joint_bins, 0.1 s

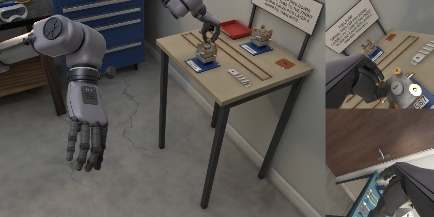R joints -17 26 135 159 94 -157, 338 -368 292, -13 -48 -87, 90 -42 10, 96, tips 15 -12 123, 26 105 124, 5 106 125, -16 106 122, -40 102 103. L joints -35 34 92 -13 -42 84, 247 540 105, 0 0 -100, -61 -79 0, 20, tips 15 -30 124, 22 -64 126, 5 -64 126, -11 -40 66, -27 -37 59. Torso joints 734. Base. Camera 700 -662 797, -37 65 -66, 86 52 3

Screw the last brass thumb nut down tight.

128 128 128 128 128 128 255 128 128 128 128 128 128 128 128 128 128 128 128 128 128 128 141 121 125 129 96 151 52 128 128 128 128 128 128 128 128 128 128 128 128 128 128 128 128 128 128 128
